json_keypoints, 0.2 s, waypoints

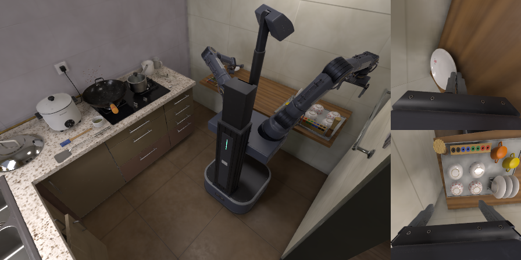R 463 -385 1017, 17 0 -98, 2 100 1, 110. L 586 540 759, 61 32 -73, -64 -34 -69, 3. Base. Camera -914 -439 1782, 49 50 -72, 69 -73 -3
{"right": {"points": [442.5, -385.3, 1134.9, 462.0, -449.9, 1016.3, 464.4, -319.9, 1017.2]}, "left": {"points": [513.4, 501.4, 846.3, 578.8, 536.2, 751.2, 593.4, 544.0, 766.8]}, "base": [0.0, 0.0, 0.000]}

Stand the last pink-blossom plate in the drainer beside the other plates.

{"right": {"points": [442.9, -385.0, 1134.9, 462.4, -449.5, 1016.2, 464.8, -319.5, 1017.2]}, "left": {"points": [507.7, 501.9, 867.2, 573.6, 537.3, 772.8, 586.5, 544.1, 786.5]}, "base": [-0.2, 0.0, 0.000]}
